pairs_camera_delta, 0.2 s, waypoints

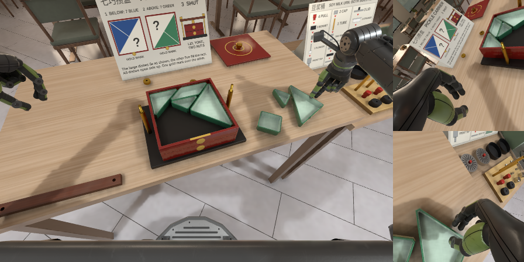R 446 -140 654, -27 72 64, 73 -28 62, 19, tips 15 30 125, 23 64 126, 6 63 125, -10 40 66, -22 39 60. L -367 -70 383, 0 57 82, -37 76 -53, 19, tips 15 -30 124, 24 -64 125, 7 -64 126, -10 -40 66, -22 -39 60. Base. Head 0 55. Camera 498, 0 -57 -82

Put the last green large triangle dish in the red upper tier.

R: position x=+0 y=+9 z=+15 rotation rx=+0.3 ry=+0.0 rz=+0.0 grip=-1 thumb thumb_x=+0 thumb_y=+0 thumb_z=+0 index index_x=+0 index_y=+0 index_z=+0 middle middle_x=+0 middle_y=+0 middle_z=+0 ring ring_x=+0 ring_y=+0 ring_z=-1 little little_x=+0 little_y=+0 little_z=+0 | L: position x=+0 y=+0 z=+0 rotation rx=+0.1 ry=+0.0 rz=+0.0 grip=-1 thumb thumb_x=+0 thumb_y=+0 thumb_z=+0 index index_x=+0 index_y=+0 index_z=+0 middle middle_x=+0 middle_y=-1 middle_z=+0 ring ring_x=+0 ring_y=+0 ring_z=+0 little little_x=+1 little_y=+0 little_z=+0 | base forward=+0 left=+0 turn_left=+0.0
